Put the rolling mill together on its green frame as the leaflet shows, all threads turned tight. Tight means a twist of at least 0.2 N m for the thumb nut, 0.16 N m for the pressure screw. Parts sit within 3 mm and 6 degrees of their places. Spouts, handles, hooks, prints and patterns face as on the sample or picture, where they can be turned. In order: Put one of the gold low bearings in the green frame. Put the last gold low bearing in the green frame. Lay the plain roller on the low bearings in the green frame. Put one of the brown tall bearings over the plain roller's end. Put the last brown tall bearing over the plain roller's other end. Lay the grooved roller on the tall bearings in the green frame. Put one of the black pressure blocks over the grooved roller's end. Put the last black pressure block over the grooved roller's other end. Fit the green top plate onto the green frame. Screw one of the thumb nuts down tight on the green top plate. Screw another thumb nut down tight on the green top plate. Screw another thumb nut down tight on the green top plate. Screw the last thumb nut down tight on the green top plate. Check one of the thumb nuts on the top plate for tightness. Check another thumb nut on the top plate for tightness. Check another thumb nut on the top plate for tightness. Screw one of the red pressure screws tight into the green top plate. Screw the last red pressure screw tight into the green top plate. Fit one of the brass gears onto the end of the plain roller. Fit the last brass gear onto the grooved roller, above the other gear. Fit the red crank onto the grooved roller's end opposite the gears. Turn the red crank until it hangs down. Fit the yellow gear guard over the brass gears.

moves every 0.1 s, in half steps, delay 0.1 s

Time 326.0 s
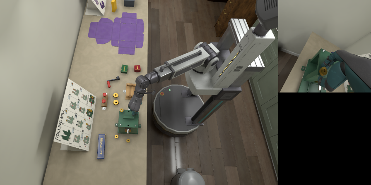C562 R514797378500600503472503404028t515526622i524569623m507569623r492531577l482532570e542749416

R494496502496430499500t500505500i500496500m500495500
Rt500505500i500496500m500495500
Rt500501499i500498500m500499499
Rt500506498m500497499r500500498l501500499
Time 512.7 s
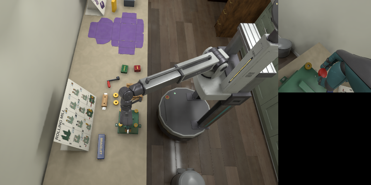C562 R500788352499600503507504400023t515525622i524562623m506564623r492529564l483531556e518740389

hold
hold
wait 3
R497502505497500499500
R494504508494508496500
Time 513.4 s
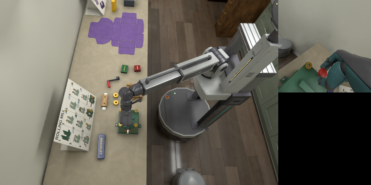C562 R500789352499600503507504400023t515525622i524562623m506564623r492529564l483531556e518741389

R494502506495546497500
R496502506497588499500t501510497i498493498m500493497
R497502505500608500500t500511497i498491498m500492497
R497502505500614500500t501512497i498490498
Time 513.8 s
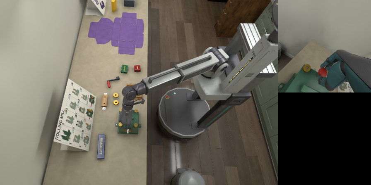C562 R500789352501600501475501403023t515527622i524564623m506565623r492529564l483531556e525742392

R497502505501614502500t501511497m500491496
R499502504501614502500
R499502504500614500500
R499502504502616499500
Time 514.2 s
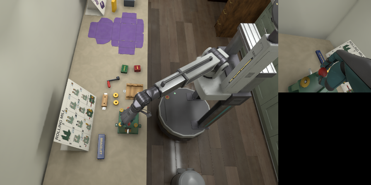C562 R500789352502600500412501452022t515527622i525564623m506566623r492529564l483531556e542742383

R499502504503616501500
R499502504503614501500
R499502504502614499500
R501502504502616499500t501509498i498493499m500494498r500500499
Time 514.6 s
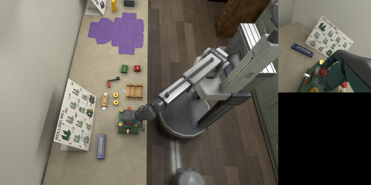C562 R500789353501600498405501532022t515527622i525563623m506565622r492529564l483531556e545742365

R501502504504616499500t500503499i499498499m500498499
R501502504504600499500t500501500i500501500m500501500r499500500
R501502502502522499500t499500500i500501500r499500500
R501500502500438500500i500501500m500501500r500500499
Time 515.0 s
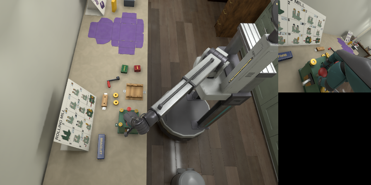C562 R500789353499600499457501590025t515525622i525564623m507566622r492529564l483531556e534742347

R501498502500394500500t500499500i500501500m500501500r500500499
R501498502500386500500t500497500i500503500m500504500
R500498500500386500500t501495499i500509500m500505500r500500503l500500503
R499498503499384503500t501497500i499508499r500499505l500500509
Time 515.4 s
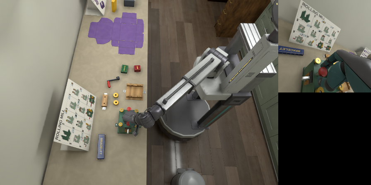C562 R500790353501600500414501550029t514524622i525567623m507568622r492529564l483531556e544742359

R499498503499384503500t501500500i499505499r500501509l500500507
R497498503498384501500t500502500i499500499l500501509
R497498503496386501500i500498500
R497496503496386501500t500502500i500500501m500499500r499502505l500502506
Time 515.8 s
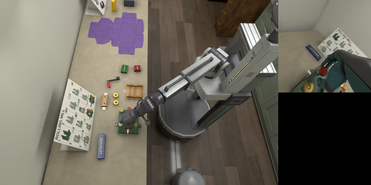C562 R500790353502600501405502469036t515522622i524574623m507572622r492529573l482531565e544742379

R497496503496386501500t500505500i500497500m500496500
R495498504496386501500i500495500
R495498504498384501500t500504500i500492499m500496500
R496498501497400499500t500503500i500495500m500501500l500500501
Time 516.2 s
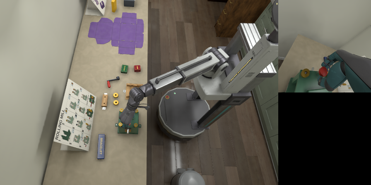C562 R500790353500600502458501409029t515526622i524571623m507569623r491531578l482532570e530742391

R496498501497478499500t500503500i500499500
R497500503499562498500t500504499m500498500r500500499
R501498504499604498500t500509497i499497499m500495499r500499496l501500497
R501498502500614500500t501512496i499493499m499493498l502499496
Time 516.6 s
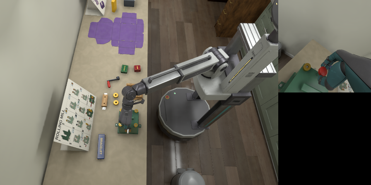C562 R500790353501600501476502403026t515528622i524568623m507569623r491531578l482532570e524742392

R498500501501614502500r500499496
R498500501501614502500t502511497i499492499m500492498r500499496l502500496
R498500501501614502500m500493498r500499496l502499496
R496500501501614502500t503511497i498492498r500499496l501499496
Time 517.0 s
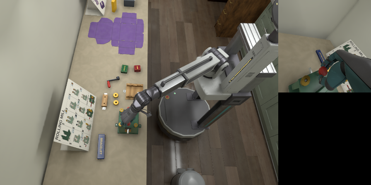C562 R500790353502600500413502452023t514529621i524568623m506567622r491530574l483531566e542742384

R496500501501616502500r500499496l501499496
R496500501502616499500
R496500501502616499500t503512496r500499496l500500497
R497500503502614499500t502510497i499495499m500496499l500500499
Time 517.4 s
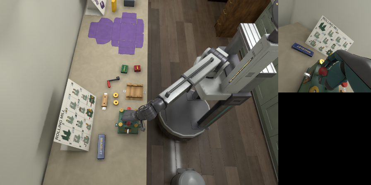C562 R500790353501600498405502532023t515529622i524567623m506566622r492529570l484530560e546742365

R497500503504614499500t501504499i500498500m500499500r500501500l500500501
R496500501504600499500t500501500i500501500m500501500r500501502
R496500501502524499500t500501500i500501500m500502500
R497500503502440499500t501500500i500501500r500500501
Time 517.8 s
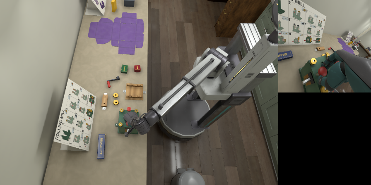C562 R500790353499600499456501590025t514527622i524567623m506567623r492529570l483530560e534742347

R499498504502394499500t501500500i500502500m500501500
R499498503500384500500t500498499i500504500m500503500
R499498503498386501500i500503500
R499498503498386501500
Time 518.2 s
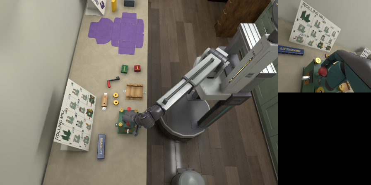C562 R500790353501600500413501550029t515526622i524570623m506569623r492529571l483530560e544742359

R498498501499384503500t500499500m500501500r500501503l500500503
R496498501499384503500t500499501m500501500l500500504
R497498503498386501500r500501503l499501507
R495498504498386501500r500501503
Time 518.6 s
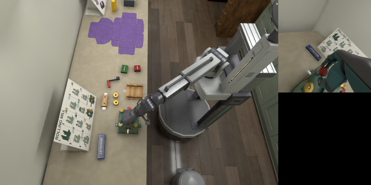C562 R500790353501600501405501469032t515524621i524571623m506571623r492530573l483530563e545742379

R495498504496384501500r500501503
R495498504496386499500t500502500i500499500m500499500r499501503l500502504
R496498501497384499500t500505500i500495500m500496500
R496498501497392499500t500505500
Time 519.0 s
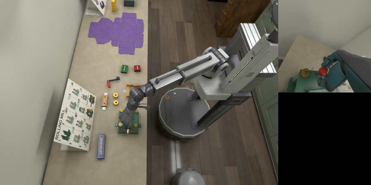C562 R500790353500600501458501409033t515524622i524571623m506571623r492531577l482531568e530742391

R496498501497430499500t500505500i500495500m500496500
Rt500500499i500499500m500496500
Rt500504499i500498500m500499500
Rt500509497i499496499m500498499r500499497l501500499
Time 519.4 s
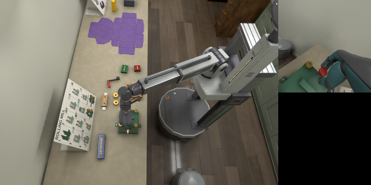C562 R500790353500600501509501400025t515527622i524567623m506567623r491532579l482532570e516742391

R497498503500506500500t500511497i499495499m500497498r501499496l501499496
R499498503500546500500l502499496
R499498503500588500500i499494499m500496499r500499496l502499496
R499498503500610500500m500496499r500499496l501499496
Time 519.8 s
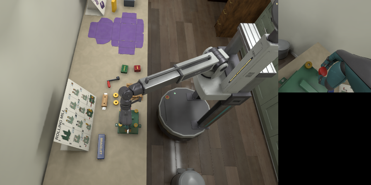C562 R500790353500600501495501400024t515528622i524567623m506567622r492531575l483531566e519742392

R499500503500614500500t502511497i499493499m500495499r500499496l501499496
R499500503500614500500t502512496i499492498m500494498r500499496l501499496
R499500503500614500500t503513496m500493498r500499496
R498500501501614502500r500499496l500500498
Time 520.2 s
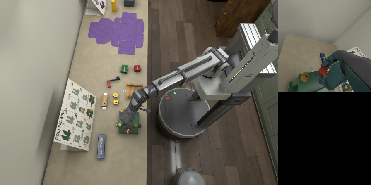C562 R500790353502600500424502435023t514529622i524567623m506567622r492530571l484530561e539742387

R498500501503614501500i498492498r500499496
R498500501503614501500
R497500503502614499500m500494498r500500496l500501499
R497500503502616499500
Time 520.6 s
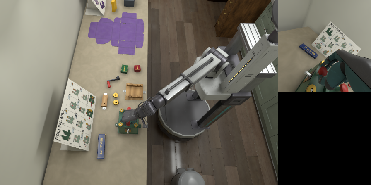C562 R500790353501600499401501511023t515529622i524567623m506567622r492528568l483530559e547742370

R497500503504616499500t501510497i499494499m500496499
R497500503504616499500t500504499i500498500m500499500r500500501l500500501
R497500503503600497500t500501500i500501500m500501500r500500502
R498500501501522497500t501500500
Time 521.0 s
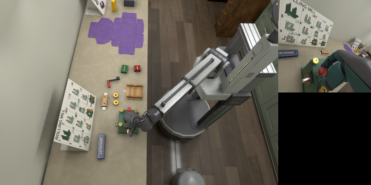C562 R500790353499600498442501582024t515527622i524566623m506566622r492529566l483531557e538742350

R498500501502438499500i500502500m500502500
R499498504502396499500t501500500i500502500
R499498504500386500500t500498499i500503500m500503500
R499498503500384500500i500502500
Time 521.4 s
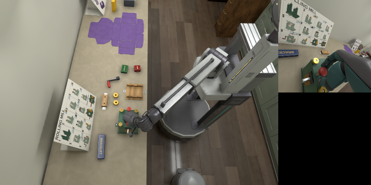C562 R500790353500600499426501567028t516526622i524568623m506568622r492529568l483530558e541742354

R499498503498384501500
R498500501498386501500t500499500i500501500m500501500r500500503l500500502
R499500503498386501500m500501500l499501505
R497498503498386501500i500501500r499502508l500501507
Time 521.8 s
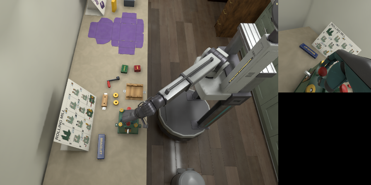C562 R500790353501600500401501490032t516524621i524570623m506571622r492529569l483530559e546742375

R497498503498386501500t499501500i500499500m500499500r499503508l499502510
R497498503496386501500t499504500i500496500m500496500
R497500503496386499500l500501505
R494500502497384499500t500504500i500496500m500496500
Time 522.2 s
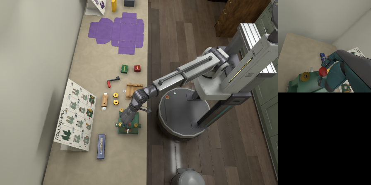C562 R500790353500600502440502420030t515525621i524570623m506570623r491531578l482532569e535742389

R496498501497398499500t500503500i500501500m500501500
R497498503497476499500t500499500i499500500m500501500
R499500503499560498500t501505499i499497500m500498500r500499498l500500499
R501500502499604498500t501510497i499494499m500494498r500499496l501499497
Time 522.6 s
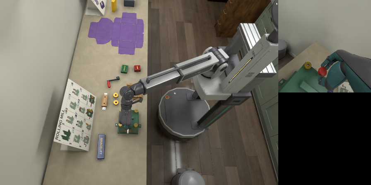C562 R500790353500600501493501400027t515527622i524569623m506569623r491532579l482532570e520742392

R501498502499614498500t501513497i499493499m500493498l502499496
R501500502500614500500r500499496l502499496
R498500501500614500500i499492498m500493498r500499496l502499496
R498500501500614500500t503511496r500499496l501499496
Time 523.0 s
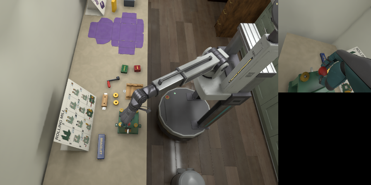C562 R500790353502600500425501434023t514529621i524568623m506567623r491531575l483531566e539742387

R498500501503614501500r500499496l501499496
R498500501503616501500t503512496r500499496l501500497
R498500501502616499500r500499496l500500497
R496500501502616499500i499493499r500499496
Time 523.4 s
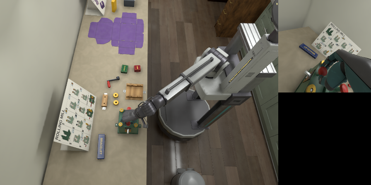C562 R500790353501600499401501511023t515529621i524567623m507566622r491529571l484530561e547742370

R496500501502616499500t502509497i499495499m499496498
R497500503502616499500t500503500i500498500m500499500r500500501l501500501
R497500503503600497500t500501500i500501500m500501500r500501502
R496500501503522497500t500501500
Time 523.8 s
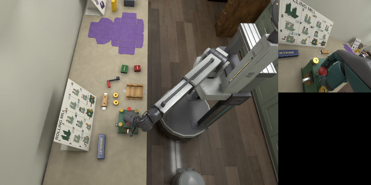C562 R500790353499600498442501582024t514527622i524567623m506566622r492528569l483530559e538742351

R496500501502438499500t501500499i500502500m500502500l500500501
R499498504500396500500i500502500
R501498502500386500500t500499499i500503500m500503500
R499500503500384500500t500499500i500501500
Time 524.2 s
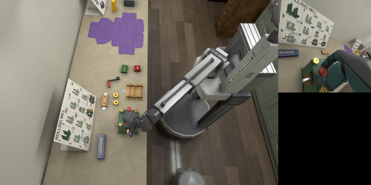C562 R500790353500600499426501567028t514525621i524569623m506568622r492529571l484530560e541742355

R499500503498384501500
R499498503498386501500t500499500i500501500m500501500r500501503l499501504
R499498503498386501500t501499500m500501500l499501505
R497500503498386501500i500502500r500501503l500500505
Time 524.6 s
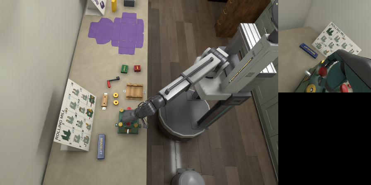C562 R500790353502600500401502490031t514524621i524570623m506571622r492530571l483530561e546742375

R495498504496386501500m500501500r500501503l499501506
R494498502496386501500r500501503
R496498501498384501500t500500501i500499500m500499500r500501503l499502505
R496500501497384499500t500504501i500496500m500496500
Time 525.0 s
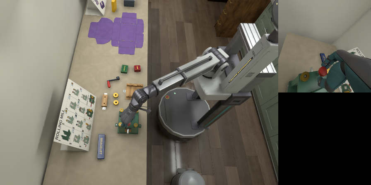C562 R500790353500600501440501420033t515524621i524572623m506572623r492531576l482531568e535742390

R496500501497392499500
R497498503497430499500t500505500i500496500m500496500
Rt500505500i500495500m500496500
R499498503t500503499i499499500m500499500
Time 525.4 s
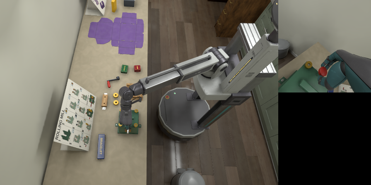C562 R500790353499600501507501400026t515527622i524568623m506568623r492532578l482532571e517742391

Rt500507497i499497499m500497498r500499498l501500498
R499500503499506498500t501512496i499495499m500495498r500499496l502499496
R499500503499546498500t501513496i499493499m500494498
R499498503501588497500t501513496m500493498r500499496l502499496
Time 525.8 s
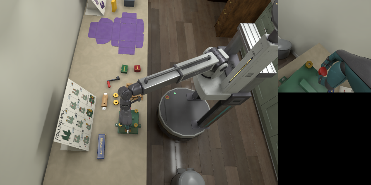C562 R500790353500600500507500400024t515529622i524568623m506568622r492531577l482532569e517742391

R501498502502608499500i499493498r500499496l501499496
R500500500501614502500r500499496l501499496
R500500500501616502500r500499496l501499496
R499498503501614502500t503513496r500499496l501500496
